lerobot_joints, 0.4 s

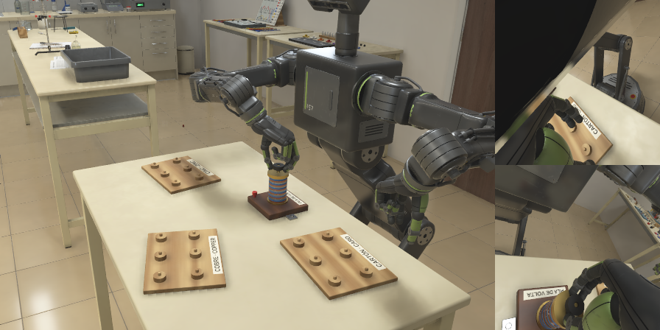R joints 84 5 -79 93 116 -79 -56, 303 115 119, -1 0 -100, -79 61 1, 24, tips 15 27 124, 24 66 125, 6 66 125, -10 40 66, -22 39 60. L joints 100 95 -90 85 123 -116 -110, 266 518 136, 0 0 -100, 35 94 0, 55, tips 15 -12 124, 24 -81 125, 7 -82 126, -9 -40 66, -21 -39 59. Torso joints 409. Base. Camera 908 1089 605, -43 -81 -39, -89 46 0
{"right_j1.pos": 84.5, "right_j2.pos": 4.9, "right_j3.pos": -78.6, "right_j4.pos": 92.5, "right_j5.pos": 115.6, "right_j6.pos": -79.5, "right_j7.pos": -55.5, "right_grip.pos": 25, "right_thumb_x.pos": 15.2, "right_thumb_y.pos": 26.7, "right_thumb_z.pos": 124.3, "right_index_x.pos": 24.0, "right_index_y.pos": 66.4, "right_index_z.pos": 125.4, "right_middle_x.pos": 5.9, "right_middle_y.pos": 65.9, "right_middle_z.pos": 125.5, "right_ring_x.pos": -9.9, "right_ring_y.pos": 40.3, "right_ring_z.pos": 66.3, "right_little_x.pos": -21.6, "right_little_y.pos": 39.4, "right_little_z.pos": 60.0, "left_j1.pos": 99.8, "left_j2.pos": 94.8, "left_j3.pos": -90.2, "left_j4.pos": 84.8, "left_j5.pos": 123.4, "left_j6.pos": -115.5, "left_j7.pos": -109.7, "left_grip.pos": 57, "left_thumb_x.pos": 15.1, "left_thumb_y.pos": -11.9, "left_thumb_z.pos": 124.4, "left_index_x.pos": 23.5, "left_index_y.pos": -81.4, "left_index_z.pos": 125.5, "left_middle_x.pos": 6.8, "left_middle_y.pos": -82.2, "left_middle_z.pos": 125.6, "left_ring_x.pos": -9.5, "left_ring_y.pos": -40.3, "left_ring_z.pos": 65.7, "left_little_x.pos": -20.9, "left_little_y.pos": -39.4, "left_little_z.pos": 59.3, "t1.pos": 408.7, "forward.pos": 0.0, "left.pos": 0.0, "turn_left.pos": 0.0}

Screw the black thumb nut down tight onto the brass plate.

{"right_j1.pos": 85.3, "right_j2.pos": 9.5, "right_j3.pos": -79.8, "right_j4.pos": 100.0, "right_j5.pos": 109.9, "right_j6.pos": -70.6, "right_j7.pos": -39.7, "right_grip.pos": 8, "right_thumb_x.pos": 16.3, "right_thumb_y.pos": 37.0, "right_thumb_z.pos": 122.0, "right_index_x.pos": 23.0, "right_index_y.pos": 62.6, "right_index_z.pos": 124.2, "right_middle_x.pos": 6.2, "right_middle_y.pos": 62.0, "right_middle_z.pos": 123.9, "right_ring_x.pos": -9.9, "right_ring_y.pos": 40.3, "right_ring_z.pos": 63.3, "right_little_x.pos": -20.5, "right_little_y.pos": 39.4, "right_little_z.pos": 57.4, "left_j1.pos": 99.8, "left_j2.pos": 94.9, "left_j3.pos": -90.2, "left_j4.pos": 85.1, "left_j5.pos": 123.4, "left_j6.pos": -115.4, "left_j7.pos": -109.5, "left_grip.pos": 58, "left_thumb_x.pos": 15.2, "left_thumb_y.pos": -11.2, "left_thumb_z.pos": 124.4, "left_index_x.pos": 23.5, "left_index_y.pos": -81.3, "left_index_z.pos": 125.5, "left_middle_x.pos": 6.7, "left_middle_y.pos": -82.6, "left_middle_z.pos": 125.6, "left_ring_x.pos": -9.5, "left_ring_y.pos": -40.3, "left_ring_z.pos": 65.2, "left_little_x.pos": -21.6, "left_little_y.pos": -39.4, "left_little_z.pos": 59.7, "t1.pos": 409.1, "forward.pos": 0.0, "left.pos": -0.1, "turn_left.pos": 0.0}
